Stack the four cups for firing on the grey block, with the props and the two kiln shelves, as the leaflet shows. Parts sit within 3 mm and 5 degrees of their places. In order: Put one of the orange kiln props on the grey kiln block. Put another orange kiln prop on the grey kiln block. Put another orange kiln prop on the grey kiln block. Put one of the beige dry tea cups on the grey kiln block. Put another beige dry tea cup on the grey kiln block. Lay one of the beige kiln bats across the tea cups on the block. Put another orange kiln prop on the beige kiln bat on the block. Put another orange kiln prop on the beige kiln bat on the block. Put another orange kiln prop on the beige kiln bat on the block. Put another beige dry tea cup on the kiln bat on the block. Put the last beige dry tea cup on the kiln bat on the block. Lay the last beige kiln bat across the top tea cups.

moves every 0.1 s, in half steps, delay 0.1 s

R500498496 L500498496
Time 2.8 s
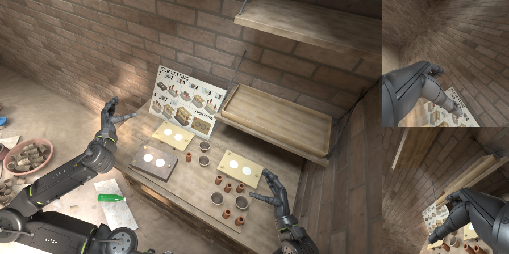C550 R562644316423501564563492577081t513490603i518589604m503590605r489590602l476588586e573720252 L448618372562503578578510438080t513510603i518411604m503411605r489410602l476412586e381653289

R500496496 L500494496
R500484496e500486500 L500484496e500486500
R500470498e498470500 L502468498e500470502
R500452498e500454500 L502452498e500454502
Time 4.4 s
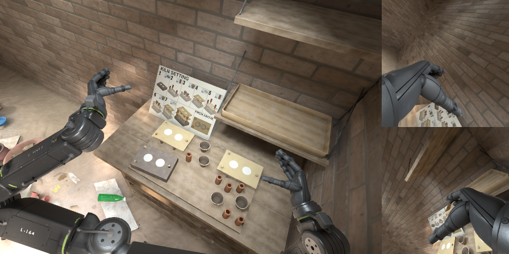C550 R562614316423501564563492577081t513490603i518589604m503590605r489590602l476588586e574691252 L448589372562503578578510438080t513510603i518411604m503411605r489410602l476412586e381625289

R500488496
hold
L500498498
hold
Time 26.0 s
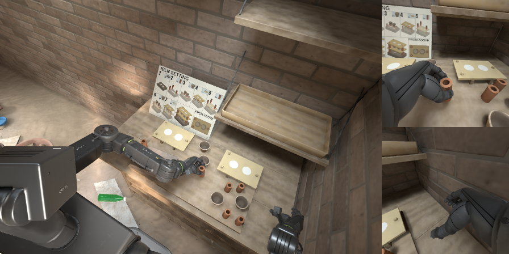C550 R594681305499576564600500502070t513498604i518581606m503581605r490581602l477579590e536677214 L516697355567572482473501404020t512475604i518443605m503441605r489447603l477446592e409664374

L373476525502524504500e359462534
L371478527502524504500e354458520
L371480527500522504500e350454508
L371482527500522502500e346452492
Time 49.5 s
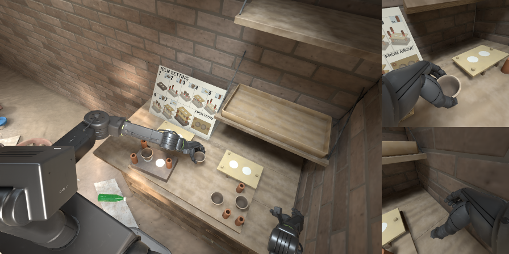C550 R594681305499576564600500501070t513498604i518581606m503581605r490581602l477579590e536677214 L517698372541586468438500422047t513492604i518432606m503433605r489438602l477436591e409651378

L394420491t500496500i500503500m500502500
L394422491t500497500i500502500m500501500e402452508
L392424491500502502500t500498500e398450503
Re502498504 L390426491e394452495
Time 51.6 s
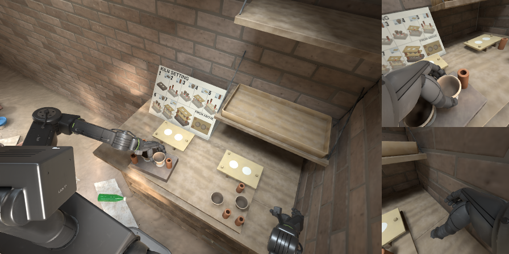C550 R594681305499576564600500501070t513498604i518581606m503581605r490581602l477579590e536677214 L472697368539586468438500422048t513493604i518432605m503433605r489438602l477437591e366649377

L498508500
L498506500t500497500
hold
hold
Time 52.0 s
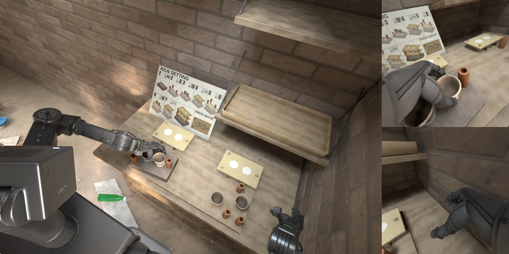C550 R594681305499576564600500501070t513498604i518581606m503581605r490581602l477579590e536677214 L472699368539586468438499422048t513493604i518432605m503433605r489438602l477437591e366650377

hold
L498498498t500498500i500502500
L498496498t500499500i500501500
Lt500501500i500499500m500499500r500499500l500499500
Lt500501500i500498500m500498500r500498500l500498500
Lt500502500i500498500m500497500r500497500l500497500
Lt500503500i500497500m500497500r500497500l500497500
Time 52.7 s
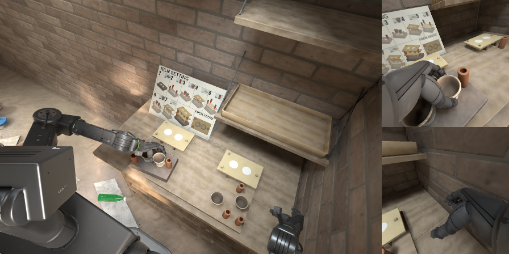C550 R594681305499576564600500501070t513498604i518581606m503581605r490581602l477579590e536677214 L472699368539586468438500422051t512494604i518430605m503431605r489437602l477436591e366649377

Lt500506500i500494500m500493500r500493500l500493500
R498494500 Lt500507500i500491500m500490500r500486500l500486499
R498472500 Lt500504500r500486500l500487498
R498448498
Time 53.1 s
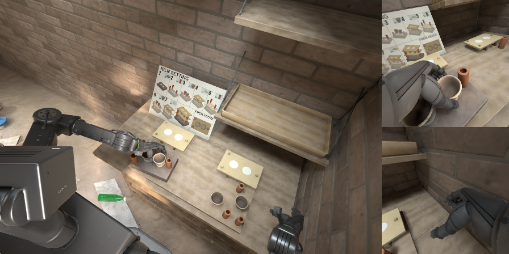C550 R594681305499576564600500501070t513498604i518581606m503581605r490581602l477579590e536677215 L472699368539586468438500422062t512500604i518424605m503425606r489430603l477427592e366649377

R498434498e526456499
R498438498e526446491 Ll500498499
R496458500
hold
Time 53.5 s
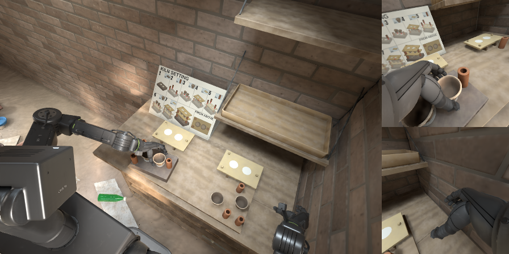C550 R594671304499576564600500501070t513498604i518581606m503581605r490581602l477579590e540671214 L472699368539586468438500422068t512501604i518421605m503420605r489420602l477422590e366649377

hold
hold
hold
R496500502500498500500
R492502510500496502500
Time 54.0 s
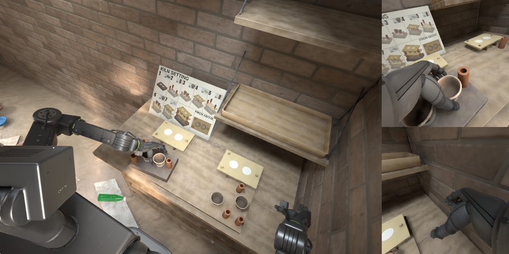C550 R594669305499576564600500501070t513498604i518581606m503581605r490581602l477579590e541669214 L472699368539586468438500422068t512501604i518421605m503420605r489420602l477422590e366649377

R487506524498490502500e510500516
R481508538498484504500e513508526
R473510555498478504500e519508538
R466510567496472504500e523502543
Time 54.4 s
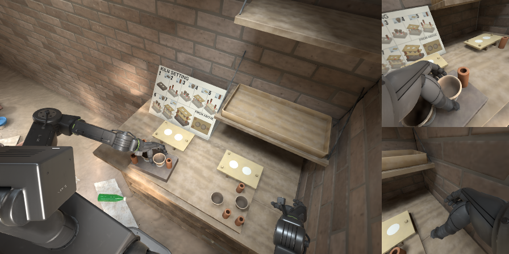C550 R591671310493577563600502508070t513498604i518581606m503581605r490581602l477579590e542669216 L472699368539587468438500422068t512501604i518421605m503420605r489420602l477422590e366649377

R456510577496466502500e525502551
R448506583494462500500e527498557
R444502589494458498500e530492563
R440498590492456496500
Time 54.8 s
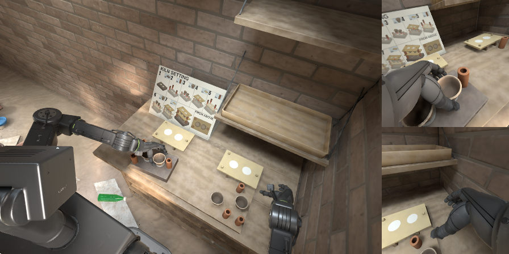C550 R583673324480579558596504529070t513498604i518581606m503581605r490581602l477579590e546670225 L472699368539587468438500422068t512501604i518421605m503420605r489420602l477422590e366649377

R440492588490454494500e532476567
R440488582488454490500e532468567
R446484571488454486500e530458561
R451484561488456484500e525454553
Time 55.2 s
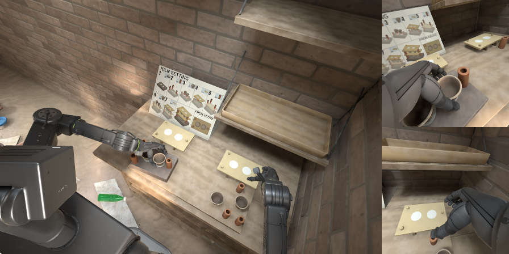C550 R572672339469584544584503554070t513498604i518581606m503581605r490581602l477579590e552666237 L472699368539587468438499422068t512501604i518421605m503420605r489420602l477422590e366649377

R459482549486460484500e523446549
R469480539486464482500e521442543
R481480528486468482500e517442536
R488480518488474482500e513444528
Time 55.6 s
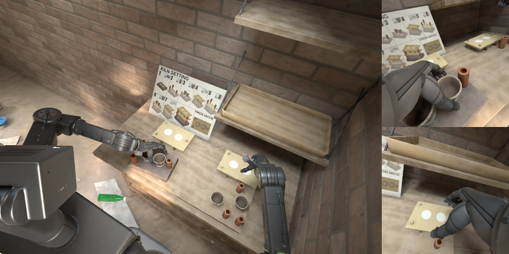C550 R566669348470592526567501574070t513498604i518581606m503581605r490581602l477579590e557654247 L471699368539586468438499422068t512501604i518421605m503420605r489420602l477422590e366649377

R496480510488478482500e508450520
R502482504490482484500e506456514
R506484500490486486500e504462510
R506486498492490490500e504464508
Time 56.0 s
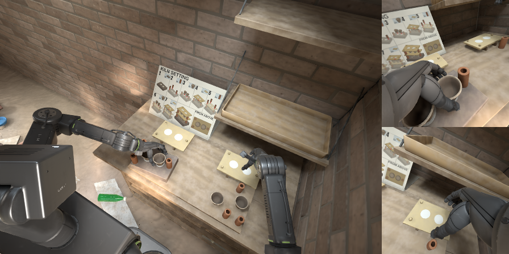C550 R566667349476595517558500581070t513498604i518581606m503581605r490581602l477579590e558647250 L471699368539586468438500422068t512501604i518421605m503420605r489420602l477422590e366649376

R506488496494494492500e502476506
R504492496e502482506
R502494498498498498500
R500498498
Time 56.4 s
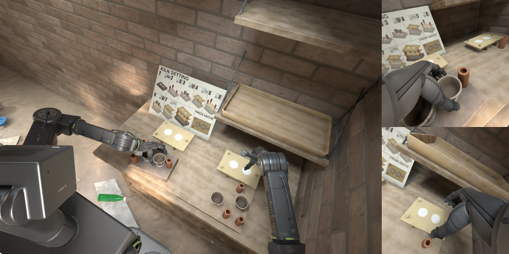C550 R567665349479597513555501583070t513498604i518581606m503581605r490581602l477579590e559642250 L471699368539586468438500422068t512501604i518421605m503420605r489420602l477422590e366649376

R498498498
hold
hold
R518522498502500502500 L500470498
R540546499504500504500t500499500i500501500m500501500r500501500l500504498 L504442500t500502500i500498500m500498500r500498500l499496498
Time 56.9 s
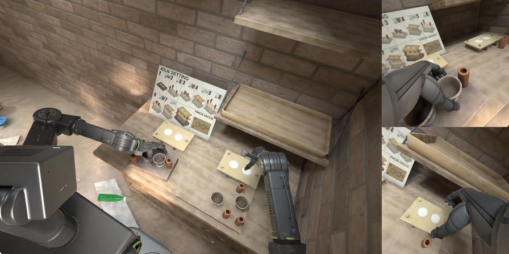C550 R567665349479597512555501584070t513498604i518581606m503581605r490581602l477579590e559641250 L471699368539586468438499422068t512501604i518421605m503420605r489420602l477422590e366649377

R562572498504500506500 L520418502500496498500e518460510
R572586498506500508500 L542416505498494496500e538458515
R578594496506500508500l499503499 L572440508496492496500
R580596496506502508500 L596472514496492496500
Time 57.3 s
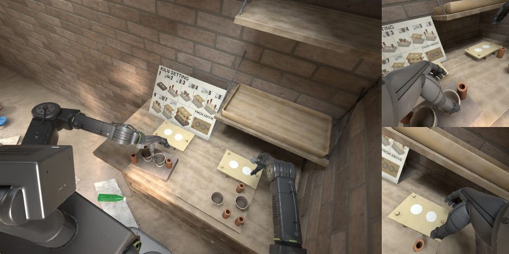C550 R578678349475596515554502584072t513497604i518582606m503581605r490582602l478580590e559644250 L476685369541586469440500420072t512503604i518419605m503419605r489419603l477421590e368643378

R582596498506502508500 L610500515496492496500
R578592498506502506500 L614516517496490494500
R566578498506502506500 L612528517496490494500e610522501
R550560497 L610534515496490494500
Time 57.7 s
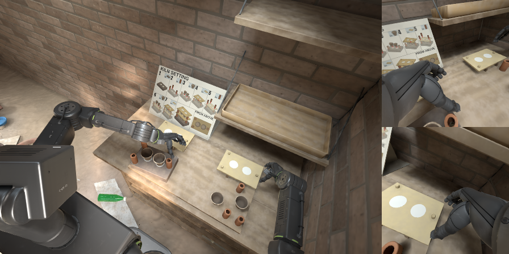C550 R593695349469593518555502584072t513497604i518582606m503581605r490582602l477582589e558651255 L496685372544584468444498417072t512503604i518419605m503418605r489418602l477421590e386644381

R530534497 L610536515498490494500
R512514498 L610536515498488494500
R500502500 L610538515498488494500
R496498500500500500500 L608540515498490494500
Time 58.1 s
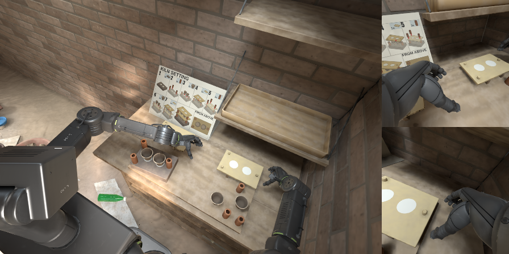C550 R598701349468593519555501583072t513497604i518582606m503581605r490582602l477582589e557655259 L517692375548582468449497414072t512503604i518419605m503418605r489418602l477421590e406649379

L608542515498490494500e609526451
L604542515498490494500
L588536514498490494500
L566528510500492494500
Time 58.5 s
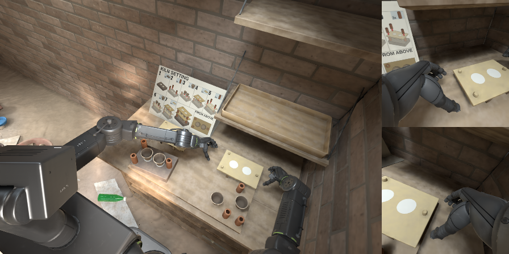C550 R598701349468593519555502584072t513497604i518582606m503581605r490582602l477582589e557655260 L537699378552580469453496412072t512503604i518419605m503418605r489418602l477421590e425653371

L536516507
hold
hold
hold
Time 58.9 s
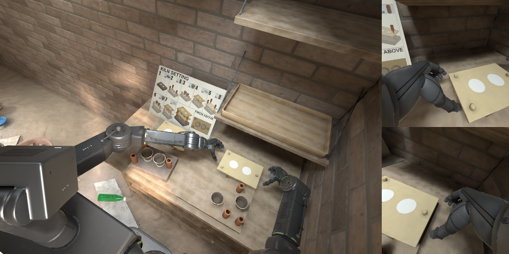C550 R598701349468593519555502584072t513497604i518582606m503581605r490582602l477582589e557655260 L544702379554579470455497411072t512503604i518419605m503418605r489418602l477421590e434656365

hold
R494514500 L500514498500498500500
R492528500 L502530496
R490538500 L502540496
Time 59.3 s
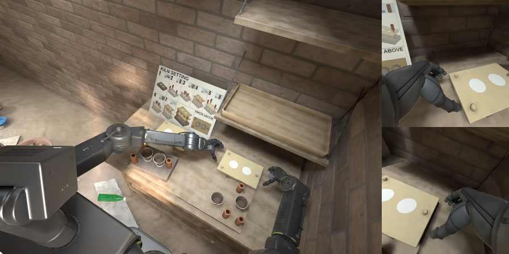C550 R598703349468593519555502584072t513497604i518582606m503581605r490582602l477582589e557655260 L544703380554579471456497410072t512503604i518419605m503418605r489418602l477421590e434656365

R492538500 L502540496
R492530502 L500530496
R492520502 L500520494
R490510502 L502510494
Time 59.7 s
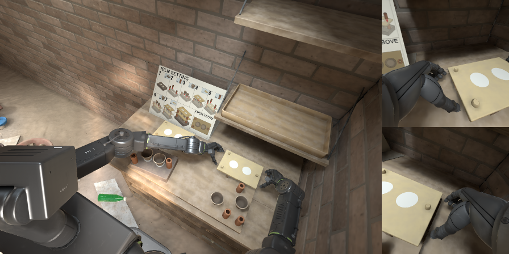C550 R597709350468593519555502584072t513497604i518582606m503581605r490582602l477582589e556658260 L545710379554579471456497410072t512503604i518419605m503418605r489418602l477421590e436660362

R488502502 L506504494
R484498504 L510500492
R482498506t500503500i500498500m500497500r500497500l500498501 L512498490t500497500i500503500m501502500r500502500l499500500
R480498508500498500500i500499500m500499500r500496500l500497501 L514498490i499502501m501500500r500503500
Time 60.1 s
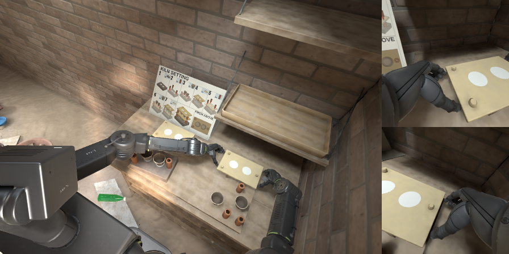C550 R595710350468593519555502584072t513497604i518582606m503581605r490582602l477582589e556659260 L547711378554579471456497410072t512503604i518419605m503418605r489418602l477421590e438661360

R478498511t500504501m500499500 L516498488t501496501m500501500
R476498513t502504501i501498500m500499500 L518498486t503496501i501502500m500501500
R474498515 L520498484l500498499
R476496513 L516496484
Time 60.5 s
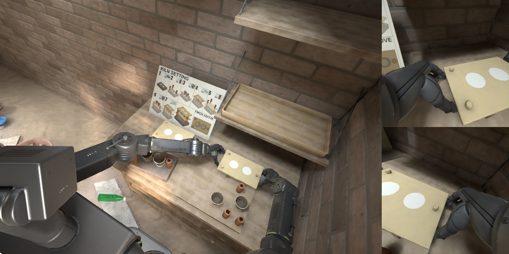C550 R593710351469593519555502583069t506499604i513582605m503580605r490579602l477579590e556659260 L549711377554579471457497410070t506502604i513419605m503420605r489421602l477423591e441661358

R480494512 L514492484
R482490510 L512488484500502498500
R482484510 L510482484e512490492
R482480508 L508478484e510486496
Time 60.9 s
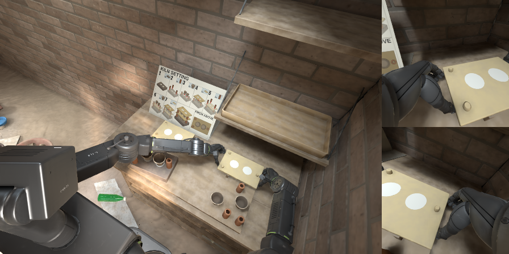C550 R593709352469593519556502583068t504501604i511583604m502580605r490578602l477579590e556658260 L550710378554580472458496409069t502501603i512418604m503419605r489421602l477424591e442661357

R480476508 L506476484
L506480482
hold
hold
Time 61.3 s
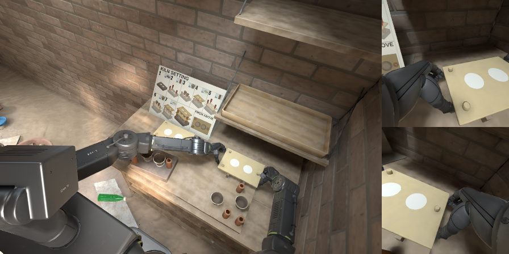C550 R593707352469593519556502583068t503501604i511583604m502580605r490578602l477579590e556657259 L549707377554580472458497409069t502500603i512418604m502419605r489421602l477424591e442658358

R482496508
hold
R480492508 L506490484
R472472509 L498470484
R460450509e506478494 L486448484
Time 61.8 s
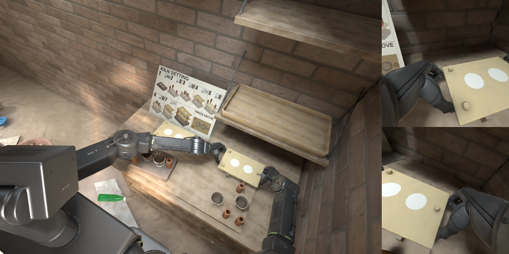C550 R593706352469593519556502583068t503501604i511583604m502580605r490578602l477579590e556657259 L549707377554580472458497409069t502500603i512417604m502419605r489421602l477424591e441658358

R434432512 L460430485
R408426514500492502500 L434426486498502498500
R388432517 L412432488498500498500e412468564
R376442517500490504500 L400442488
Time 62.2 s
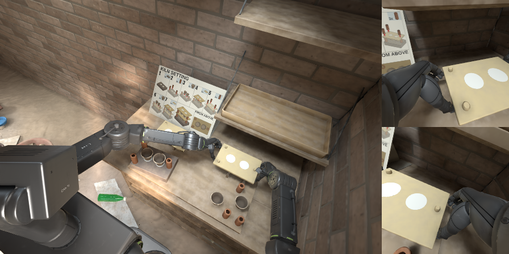C550 R584695352469593519556502583068t502501604i511584604m502580605r490578602l477579590e558652254 L540696378554580473459497409069t502500603i511417604m502419605r489421602l477424591e433654367

R372454517 L394452489496502498500
R368460517500490504500 L392458491496502498500
R366466517 L390464491498500498500e401484532
R364470515500490504500 L390470491e401484524
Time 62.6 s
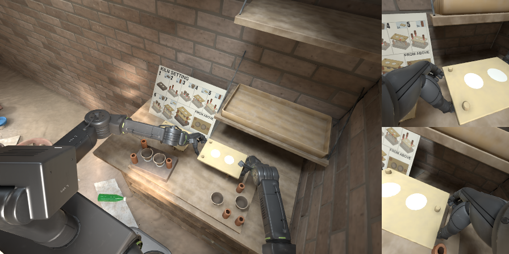C550 R564688354469593518554502584068t502501604i511584604m502580605r490578602l477579590e558650251 L520688378555579474462496408069t502499603i511417604m502419605r489421602l477424591e413650377

R364474515500490504500 L388476491498502500500e396484519
R362478515500490504500 L388478491498502500500e396490511
R362482515500490504500 L388482491498500500500e392488505
R362484515500490504500 L388482491e388486497
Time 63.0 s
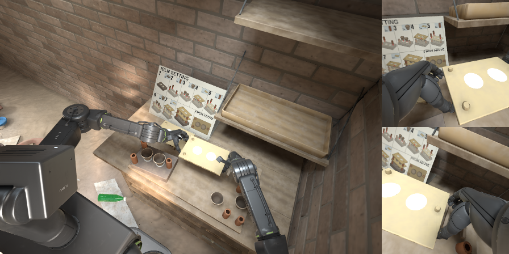C550 R543684356468593516552503586068t501502604i511584604m502580605r490578602l477579590e558649253 L498684379555580475464496407069t501499603i511417604m502419605r489421602l477424591e393647381

R362486515500490504500 L388486491498502498500e386486489
R362488515500490502500e492508568 L386490493496502498500
R362492515500490502500e488508576 L386494493498500500500
R362494513500490504500 L388496493498500500500
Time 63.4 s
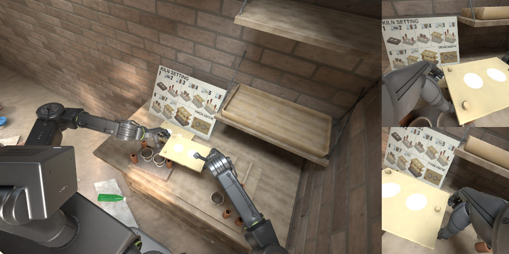C550 R522682358467593515549503587068t501502604i510584604m502580605r490578602l477579590e557651261 L476682379556579476466495406069t501499603i511417604m502419605r489421602l477424591e371645379

R362500511500490504500 L388500491
R364504511500490504500e476498589 L390504491498502498500
R370510511e476478589 L398510493
R382514509e474468585 L410516492
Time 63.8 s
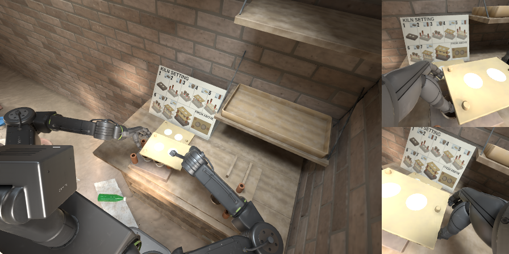C550 R500683360466593514547504588068t501502604i510584604m502580605r490578602l477579590e555652274 L455682380556579477469494405069t501499603i511416604m502419605r489421602l477424591e349643369

R408520506e478476567 L436522492
R434522504e479492549 L462524491
R460516501 L488518490
R476508501
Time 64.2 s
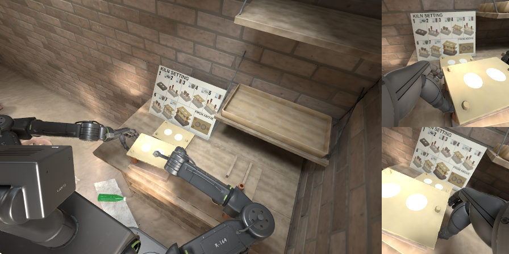C550 R487686361466593514547504588068t501502604i510584604m501580605r490578602l477579590e551648286 L441687380556579477469494405068t501499603i510416603m502418605r489421602l477424591e335642358

L512500488500504498500
hold
hold
R486504500 L514506490500506498500
